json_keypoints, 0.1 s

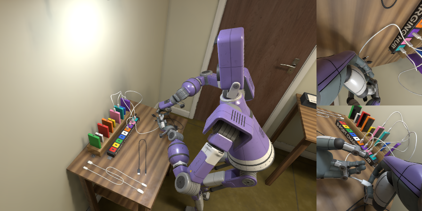R 456 -85 79, 4 1 -100, 92 40 4, 1, tips 16 35 106, 19 57 108, 6 45 62, -10 43 56. L 459 -24 114, 67 -67 32, -18 27 95, 19, tips 15 -29 124, 24 -64 125, 6 -63 125, -10 -40 66. Base. Camera 179 874 1049, 24 -71 -66, -92 -38 8
{"right": {"points": [451.9, -86.2, 198.9, 446.6, -88.9, 78.6, 465.9, -80.5, 79.4], "thumb": [16.4, 34.8, 105.8], "index": [19.0, 56.5, 108.0], "middle": [6.2, 45.1, 62.4], "ring": [-9.9, 42.9, 55.7]}, "left": {"points": [378.0, 56.6, 76.2, 455.2, -18.3, 132.8, 462.3, -28.9, 95.6], "thumb": [14.6, -29.4, 124.3], "index": [23.6, -64.1, 125.5], "middle": [6.3, -63.4, 125.3], "ring": [-9.8, -40.4, 66.1]}, "base": [0.0, 0.0, 0.000]}

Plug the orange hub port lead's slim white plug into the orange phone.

{"right": {"points": [463.5, -78.7, 203.9, 459.5, -82.4, 83.6, 475.0, -69.8, 84.4], "thumb": [17.4, 43.8, 101.8], "index": [19.9, 47.5, 103.0], "middle": [6.3, 45.2, 62.5], "ring": [-9.9, 42.2, 56.2]}, "left": {"points": [378.2, 57.2, 76.1, 455.4, -17.8, 132.6, 462.5, -28.3, 95.6], "thumb": [14.7, -29.4, 124.2], "index": [23.6, -64.2, 125.5], "middle": [6.3, -63.5, 125.3], "ring": [-9.8, -40.4, 66.2]}}
